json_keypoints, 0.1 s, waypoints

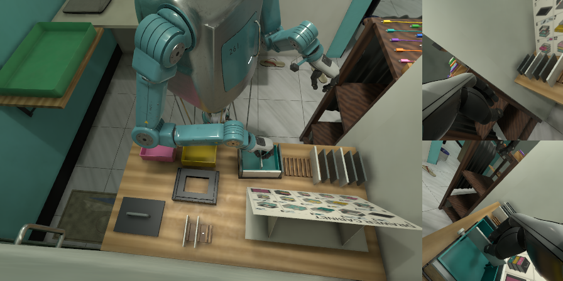R 328 -148 85, 8 -1 -100, 76 65 5, 0, tips 16 40 124, 21 55 126, 3 53 125. L 391 152 227, 8 7 -99, -96 -25 -9, 16, tips 15 -31 124, 21 -62 125, 4 -62 125. Base. Camera 420 -530 878, -32 36 -88, 81 58 -6
{"right": {"points": [318.4, -146.0, 204.4, 320.0, -154.1, 84.2, 335.3, -141.2, 85.2], "thumb": [15.8, 40.2, 124.4], "index": [21.2, 54.5, 125.5], "middle": [3.5, 53.0, 124.8]}, "left": {"points": [381.0, 143.9, 346.4, 373.1, 147.3, 225.4, 408.1, 156.4, 228.8], "thumb": [15.3, -31.0, 124.4], "index": [21.1, -62.2, 125.4], "middle": [4.2, -62.4, 125.4]}, "base": [0.0, 0.0, 0.000]}

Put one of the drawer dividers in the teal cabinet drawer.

{"right": {"points": [317.7, -143.7, 198.4, 320.1, -154.2, 78.5, 335.2, -141.1, 79.3], "thumb": [15.8, 56.2, 118.4], "index": [20.2, 44.2, 121.5], "middle": [4.1, 46.8, 121.7]}, "left": {"points": [380.0, 143.8, 346.4, 372.8, 147.3, 225.3, 407.8, 156.5, 229.0], "thumb": [15.4, -30.8, 124.4], "index": [21.0, -62.2, 124.7], "middle": [4.3, -62.6, 125.5]}, "base": [0.0, 0.4, 0.000]}
